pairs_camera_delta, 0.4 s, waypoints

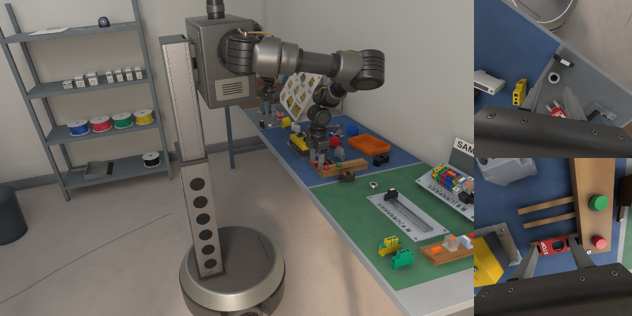R 332 17 1324, 7 87 48, 26 45 -85, 59. L 178 -243 1704, 8 87 48, -57 -36 74, 41. Base. Camera 698, -8 -87 -48

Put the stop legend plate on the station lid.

R: position x=+0 y=+1 z=+1 rotation rx=-0.1 ry=+0.1 rz=-0.1 grip=-40 | L: position x=+0 y=+0 z=+0 | base forward=+0 left=+0 turn_left=+0.0
